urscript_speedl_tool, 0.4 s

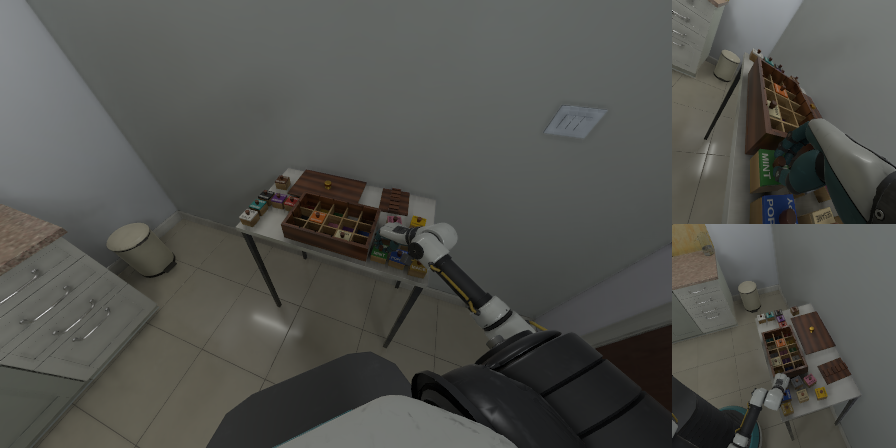R 158 628 467, -15 97 16, -67 -22 71, 9, tips 15 34 124, 24 59 126, 6 57 125, -10 40 59, -21 40 54. Base. Camera 699, 0 74 68, 100 0 0

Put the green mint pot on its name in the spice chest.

speedl(in_tool([-0.001, 0.044, -0.194, 0.00, 0.00, 0.00]), a=5)
rq_move(255)
set_thumb([0.000, 0.000, 0.000])
set_index([0.000, 0.000, 0.000])
set_middle([0.000, 0.000, 0.000])
set_ring([-0.002, 0.004, -0.005])
set_little([-0.002, 0.005, -0.007])
set_base([0.000, 0.000, 0.000])
